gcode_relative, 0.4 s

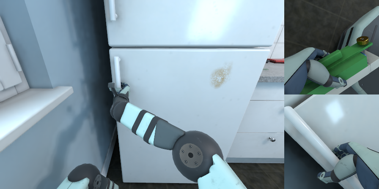R 732 128 905, 73 68 4, 68 -73 0, 52, tips 13 7 105, 18 72 105, 3 72 106, -11 72 102. L 321 93 324, -88 19 -44, -36 36 86, 62, tips 12 -4 106, 18 -82 106, 3 -77 106, -11 -76 103. Base. Head 0 25. Camera 147 1 1133, 91 0 -43, 0 -100 0

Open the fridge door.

T1 G91 G1 X0.0 Y0.0 Z0.0 A0.0 B0.0 C0.0 S52.1
T2 G91 G1 X2.8 Y44.5 Z-3.9 A-0.3 B0.0 C-8.0 S47.2
